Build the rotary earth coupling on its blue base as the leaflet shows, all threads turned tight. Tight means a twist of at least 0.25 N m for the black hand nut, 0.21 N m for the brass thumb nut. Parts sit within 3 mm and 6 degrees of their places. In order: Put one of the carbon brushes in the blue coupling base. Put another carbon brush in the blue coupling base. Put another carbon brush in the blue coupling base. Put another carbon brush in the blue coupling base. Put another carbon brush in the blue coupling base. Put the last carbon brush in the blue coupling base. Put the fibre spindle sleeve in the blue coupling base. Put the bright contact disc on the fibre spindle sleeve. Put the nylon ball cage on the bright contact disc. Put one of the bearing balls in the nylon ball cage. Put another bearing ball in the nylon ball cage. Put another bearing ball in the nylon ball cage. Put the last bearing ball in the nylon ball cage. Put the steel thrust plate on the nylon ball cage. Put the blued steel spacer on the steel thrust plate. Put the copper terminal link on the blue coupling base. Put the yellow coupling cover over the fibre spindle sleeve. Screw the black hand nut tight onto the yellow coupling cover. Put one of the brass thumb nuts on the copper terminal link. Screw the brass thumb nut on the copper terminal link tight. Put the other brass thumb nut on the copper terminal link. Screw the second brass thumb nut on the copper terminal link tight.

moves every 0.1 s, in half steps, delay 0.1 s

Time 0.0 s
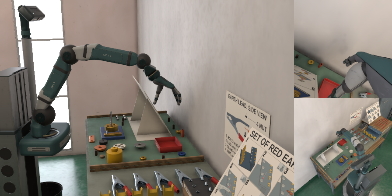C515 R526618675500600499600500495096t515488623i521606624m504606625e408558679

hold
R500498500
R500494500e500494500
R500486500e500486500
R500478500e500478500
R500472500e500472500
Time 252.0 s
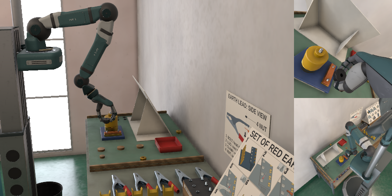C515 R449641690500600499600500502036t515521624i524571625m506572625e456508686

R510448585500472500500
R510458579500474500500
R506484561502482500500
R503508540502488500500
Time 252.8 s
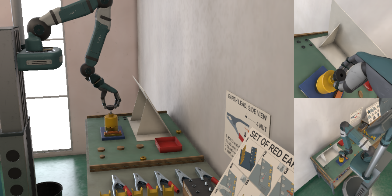C515 R452632711500600500596500528036t515521624i524571625m506572625e448494706

hold
R502506500
R502510500
R500512500
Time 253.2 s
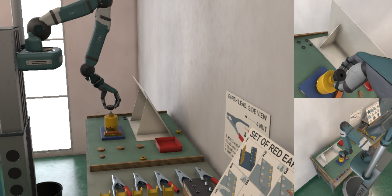C515 R452632712500600500596500528036t515521624i524571625m506572625e448495707

R500512500
R500514500
R500512500
R500508500
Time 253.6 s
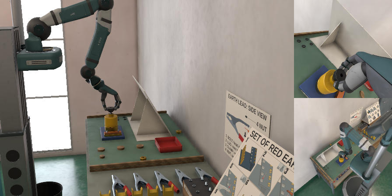C515 R452635712500600500596500528036t515521624i524571625m506572625e449498707

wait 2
Rt501512498i500494499m500494498
Rt500504500i500498500m500498500
Rt500499500i500501500m500501500
R497500503500498500500t500497500i499503500m500503500
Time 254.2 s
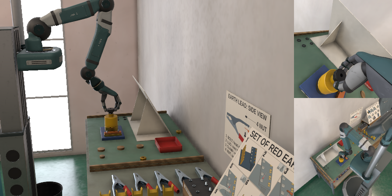C515 R452636712500600500596500528037t515520625i524571626m506572625e450499707

R489500528500490500500t500497500i500504500m500504500
R480500549500482500500i500503500
R467500535500484500500
R458500502500494500500i500501500
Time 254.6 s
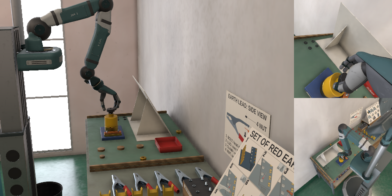C515 R449636718500600500593500536044t515517625i524575626m506576626e448499712

R478500464500510500500i500501500
R504500441500520500500
R516502426500526502500
R521502423500528502500m497485498
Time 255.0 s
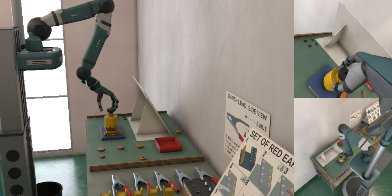C515 R447636712501600500596499529054t515517625i526582626m509590627e450501710

R544502453i497490499m498484497
R570500499500504502500i497486499m499494499
R554500542500492500500i499495500m500501501
R512500562500482500500i500500501m500503501
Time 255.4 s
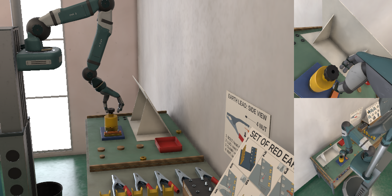C515 R457636707500600500598500521043t515516625i523575625m506573625e451499701

R484500568500476500500t504503500i500502500
R476498566500478498500t513509501m500501500
R452500536500486498500t514516501i500501500
R428502493t509516499
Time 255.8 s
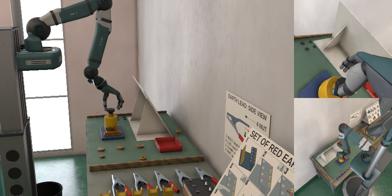C515 R454636719501600500593500536049t514512625i523576625m506576625e448498712

R447500454502508500500t501504500
R491498436502520500500t497499500
R514502425500528502500t496496501
R520502425500528502500t498497500m497484498
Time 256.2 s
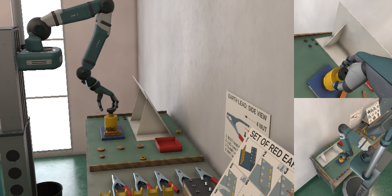C515 R447636712501600500596499529052t517519624i526583626m508589627e450501710

R544502453i497488499m498484497
R572500499500504502500i498486499m500495499
R554500542498490500500i500495499m500501500
R512500562498482500500i500501500m501504501
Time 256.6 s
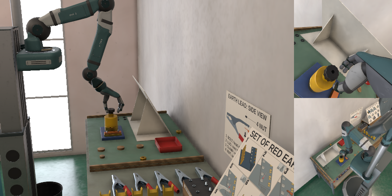C515 R458636706500600500598500520042t515517624i523575625m506573624e451499701

R484500568500478500500
R476498566500478498500t513509501
R452500538500486498500t514516501
R427502495t508516500
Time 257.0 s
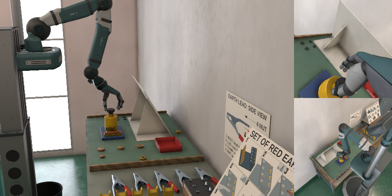C515 R454636719501600499593500536050t514512624i523576625m507577625e448498712

R447500454502508500500t501504500
R489498436502520500500t498499500
R514502427500528502500t496497500m498493499
R515502423500528502500m496484498
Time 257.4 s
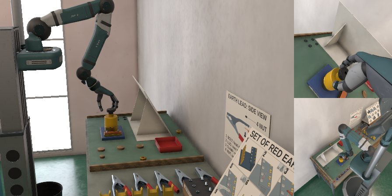C515 R447636712501600500596499529052t517519624i526583625m509590627e450501710

R502502441500518502500i497489500m497484497
R497500470i498485500m499494499
Rt500499500i499488499m500501500
Ri499492499
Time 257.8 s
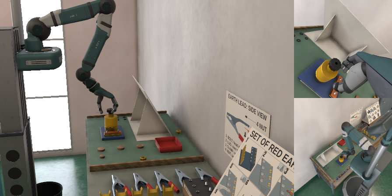C515 R448636703500600500598500518043t515518624i523578626m506573624e452502700

R506500499500500500500i500493499
R540500512500498500500m500502501
R572500528500496500500
R552500550500488500500i501502500
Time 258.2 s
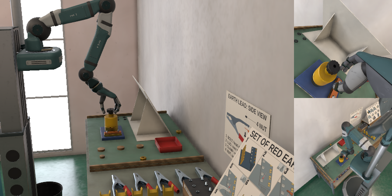C515 R454637704500600500598500519042t515517624i523571625m506576625e452500700

R509498564500480500500i501505501
R483498570500476500500i501505501
R475498568500478498500t514507501
R452500538500486498500t516516501i500502500
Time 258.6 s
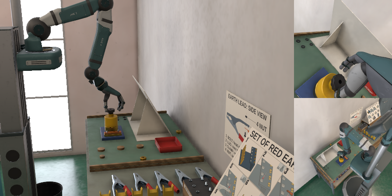C515 R455637716500600499594501533057t507504624i524575625m506577626e449498709

R428502493t510517500
R445500454502510500500t501504500
R488498437502520500500t497499500
R514502427500526502500t496497500m498492498
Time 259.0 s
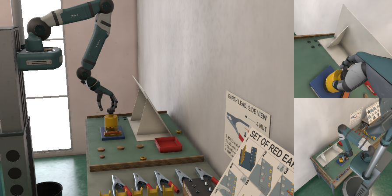C515 R446636714501600500594499533047t519520624i524577625m509588627e449501713

R522502425500526502500m497483498
R546502454500518502500t499498500i496489500m499483497
R570500499500504502500i497486499m500494499
R552500541498490500500i499494499m500501500
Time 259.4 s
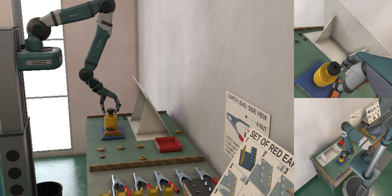C515 R454637705500600501598500520043t516517624i524578626m506573624e452501701

R512500561500482500500i501500500m500504501
R485500569500478500500i501502501
R476500566500478498500t513509501
R452500536500486498500t514516501i500501500
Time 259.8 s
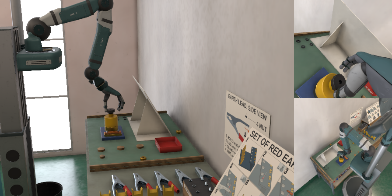C515 R455637716499600499594501533057t508504624i524576626m506576625e449498709

R428500493t508516500
R447500454502508500500t501504500
R488500437502520500500t497499500
R514502427500528502500t496497500m498492499
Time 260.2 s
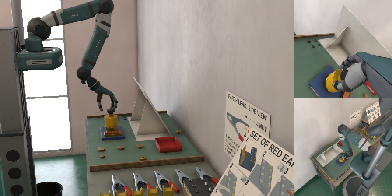C515 R446636714501600500594499533047t518520624i524576625m509588626e449501713

R522502425500528502500m497483498
R546502454i496489500m498483498
R570500499500504500500t500499500i497486499m499495499
R552500541498490500500i499495500m500501500
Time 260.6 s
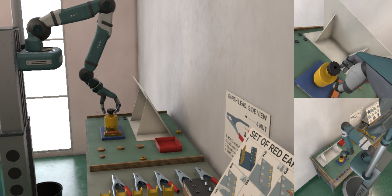C515 R454637704500600501598500520043t515518624i524578626m506573625e452501701

R512500562498482501500i501500500m501504501
R485500569500478500500i501502500
R476500566500478498500t513509501
R452500538500484498500t514516501i500501500
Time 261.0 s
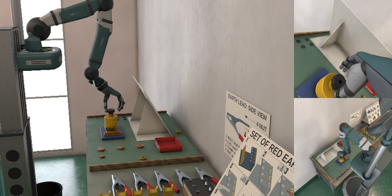C515 R455637716500600500595500532057t508504624i524576625m507576626e449498709

R428500493t508516499
R447500454502510500500t501504500
R491500436502522500500t498499500
R514502427500528502500t497496500
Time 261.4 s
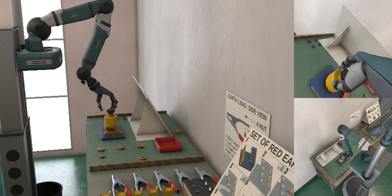C515 R446637715501600500594499533047t518520624i524577625m510588627e449502713

R515502423500526502500t498497500m496484498
R502502441500518502500i496488500m497484497
Ri497484499m499493498
Ri498487499m500501500
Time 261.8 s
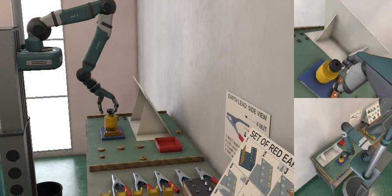C515 R448637703500600501598500519045t516517624i524580626m506574624e453502701

Ri499492499
hold
R500500498i501495499
R529500509i501497500
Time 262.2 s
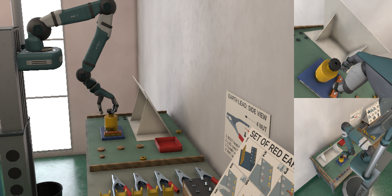C515 R448637702500600500598500518042t516517624i522573625m506576625e453502700

R571500523500498500500i501499500
R564500542500490500500i501501500
R521498559500482500500i501504500
R487498569500478500500t501501500i500505500
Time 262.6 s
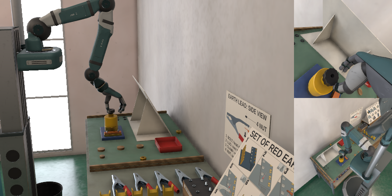C515 R458637708500600500597500523045t511514624i524572625m506576625e451499702

R478500575500476500500t510505501i500504501
R459500550500482498500t516513501
R430500508t511518500
R437500464502506500500t503507500
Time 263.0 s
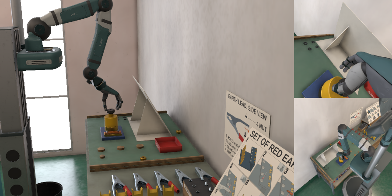C515 R451637719500600499593500537046t517516624i524576626m506576625e448499713

R477500441502518500500t498500500
R509502430500526502500
R517502422500528502500m497486499
R537502441500520502500i497492499m497483498
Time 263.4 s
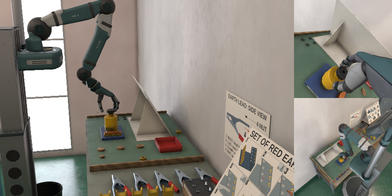C515 R448637710501600500597499526054t516518624i527587626m507586626e451502708

R568500484t499499500i497485499m499490498
R563500530498494500500m500499500
R523500557498484500500i500499500m501503501
R490500568500478500500
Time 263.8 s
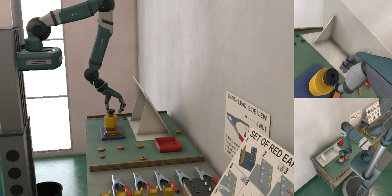C515 R458637709500600500597500523045t510514624i523574625m506573625e451499702

R481500571500478500500t511506501i500502501
R460498548500484498500t515514501m500501500
R430500508500490498500t511518500i500501500
R437502464502504500500t503507500
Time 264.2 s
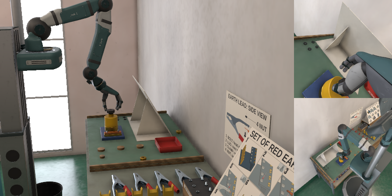C515 R451637719500600499593500537045t516516624i523576626m507576625e448499713

R478500439502518500500t498500500
R511500431500526502500t497497500
R519502420500528502500t497497500m497486498
R539502440500522502500i497492500m497482498
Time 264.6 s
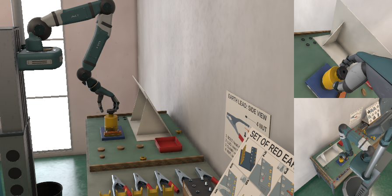C515 R448637710501600500597499526054t516518624i527586625m508587627e451502708

R569502480500510502500i495485500m498488498
R563500530498494500500m499499500
R521500559498484500500i500499500m500503501
R490498568500478500500
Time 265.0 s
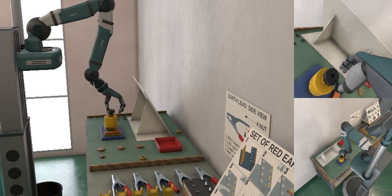C515 R458638709500600500597500523045t509514624i523574625m506573625e451499702

R481498570500478500500t512505501i501502500
R473498553500484498500t519511502m500501500
R466498521t519518501
R473502475502506500500t507510500
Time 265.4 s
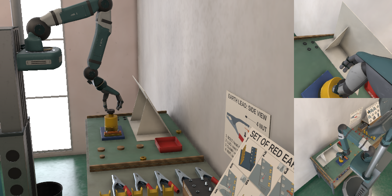C515 R453637720500600499593500537046t515515625i524576625m506576626e448499713

R497500444502518500500t500501500
R508500450500516500500t496498500
R506500477t496497500
hold
